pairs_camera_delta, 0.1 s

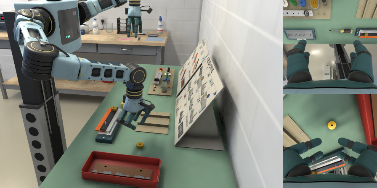R -27 128 922, -1 91 42, -64 32 -70, 33, tips 19 -25 109, 19 25 110, -19 24 109, -19 -24 109. L -34 -325 1252, 0 91 41, -18 41 -90, 112, tips 19 66 131, 19 -66 131, -19 -66 131, -19 66 131. Base. Camera 577, 0 -91 -41

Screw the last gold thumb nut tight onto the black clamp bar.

R: position x=+5 y=+42 z=+2 rotation rx=-0.5 ry=-8.7 rz=-4.5 grip=-1 thumb thumb_x=+0 thumb_y=+0 thumb_z=+0 index index_x=+0 index_y=+0 index_z=+0 middle middle_x=+0 middle_y=+0 middle_z=+0 ring ring_x=+0 ring_y=+0 ring_z=+0 | L: position x=+0 y=+0 z=+0 | base forward=+0 left=+0 turn_left=+0.0
